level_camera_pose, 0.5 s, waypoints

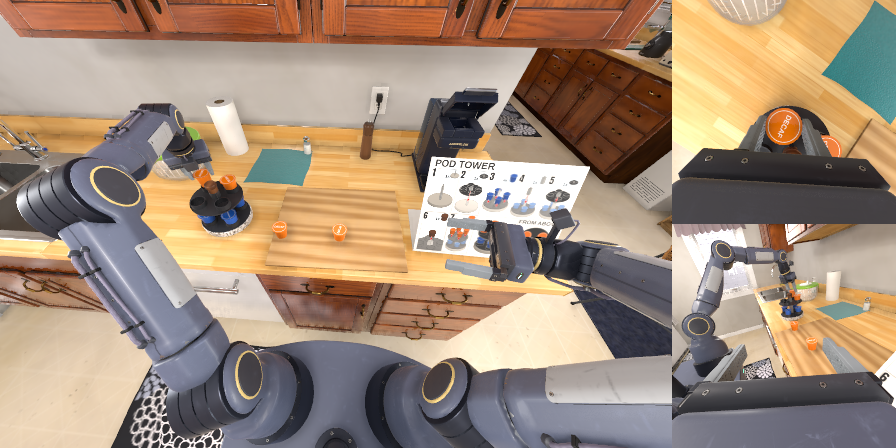R 244 385 266, -93 18 33, 35 7 93, 110. L -439 460 589, -15 94 32, 91 0 42, 50. Base. Camera 1548, 0 77 63, 100 0 0
R561596317407518533535507593110 L390615397485594532591500542050 B500500500

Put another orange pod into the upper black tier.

R561596316407518533535507593110 L390620397485594532591500542047
